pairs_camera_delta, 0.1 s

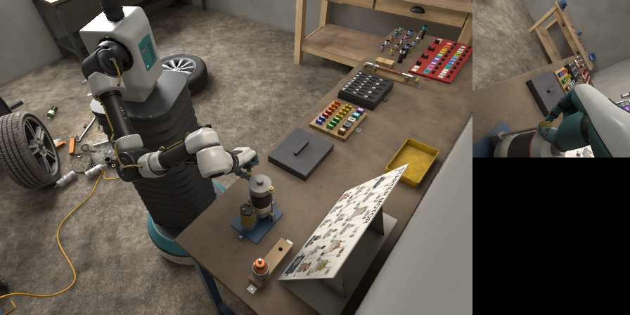R 37 49 998, 39 61 69, 31 -79 52, 1, tips 15 35 125, 16 58 126, 7 45 63, -10 42 56, -22 42 51. Base. Camera 970, -10 -67 -73

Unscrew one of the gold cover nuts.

position x=+1 y=+0 z=+0 rotation rx=-1.6 ry=-3.8 rz=-9.9 grip=-1 thumb thumb_x=+0 thumb_y=+14 thumb_z=-5 index index_x=+3 index_y=-15 index_z=-6 middle middle_x=+0 middle_y=+0 middle_z=+0 ring ring_x=+0 ring_y=+0 ring_z=+0 little little_x=+0 little_y=+0 little_z=+0 | base forward=+0 left=+0 turn_left=+0.0
